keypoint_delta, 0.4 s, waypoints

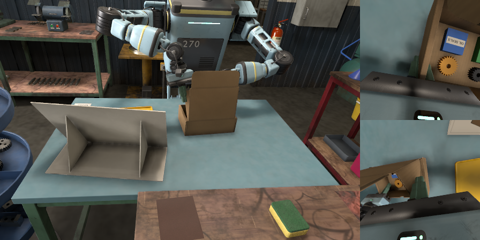R 45 466 912, 23 95 -19, -95 18 -26, 0. L 270 608 1011, 9 91 -41, -98 0 -22, 9. Base. Camera 627, 3 53 84, 100 -6 0

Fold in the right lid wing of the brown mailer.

R576495505473493450463487450 L498510499512499503494499500 B500500500
